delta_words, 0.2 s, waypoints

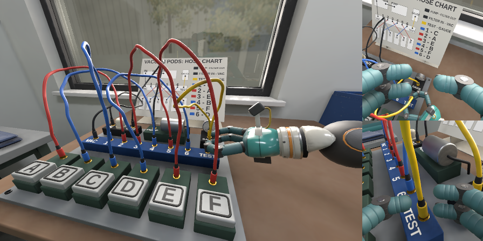R 73 176 276, -81 30 50, 55 9 83, 22, tips 0 -20 130, 12 19 131, -12 19 131. L 107 -185 256, -10 65 75, 99 -3 15, 22, tips 0 20 129, 12 -19 130, -12 -19 130. Base. Head 0 23. Camera 251, 0 39 92, 100 0 0

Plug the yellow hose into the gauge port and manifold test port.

R right 28 up 13 near 17 tipaway 0 close 1t500500500i500500500m500500500 L right 0 close 1t500500500i500500500m500500500 B500500500
